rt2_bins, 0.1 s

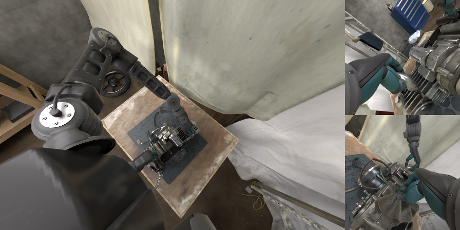R 114 135 173, 37 -12 -92, 92 15 35, 0, tips 10 40 123, 22 50 126, 3 55 128, -12 47 122. L 368 151 194, 24 -19 -95, 18 97 -15, 21, tips 10 -31 123, 20 -65 125, 3 -69 125, -14 -84 121. Base. Camera 192 47 889, 21 31 -93, 83 -56 0

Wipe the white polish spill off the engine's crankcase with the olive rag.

0 129 124 136 128 129 131 255 128 128 128 128 128 128 128 128 128 128 128 128 128 128 128 128 128 128 239 128 128 128 128 128 128 128 128 128 128 128 128 128 128 128
